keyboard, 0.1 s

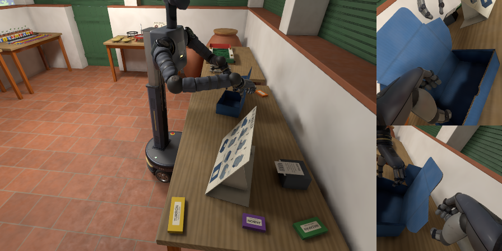R 352 553 1140, 23 93 28, 70 -36 62, 31, tips 14 24 124, 21 70 125, 4 69 125, -12 70 122, -27 73 109. L 321 653 1418, 13 99 -6, -57 12 81, 63, tips 15 -8 124, 21 -85 125, 4 -85 125, -13 -86 122, -28 -89 109. Base. Camera 780, 0 57 82, 100 0 0

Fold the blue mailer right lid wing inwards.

R> d4 f20 i1 q2 l1 L> d5 f19 s3 i1 q1 j2 x1
